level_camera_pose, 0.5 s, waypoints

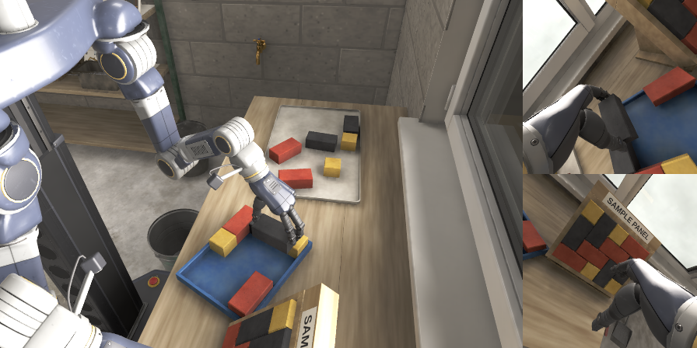R -191 600 210, 0 100 0, 98 0 -21, 96, tips 15 -12 123, 21 106 124, 4 106 125, -13 107 122, -28 104 102. L 2 666 570, -2 100 0, -82 -2 58, 94, tips 15 6 124, 24 -103 125, 6 -103 125, -10 -42 56, -22 -42 51. Base. Camera 775, -3 66 75, 100 4 0
R452650303500600500598500479096t500500500i500500500m500500500r500500500l500500500 L500666392498600500418498558094t500500500i500500500m500500500r500500500l500500500 B500500500

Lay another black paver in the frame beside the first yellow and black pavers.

L500669389499600500419499559078t502450497i498528503m499523500
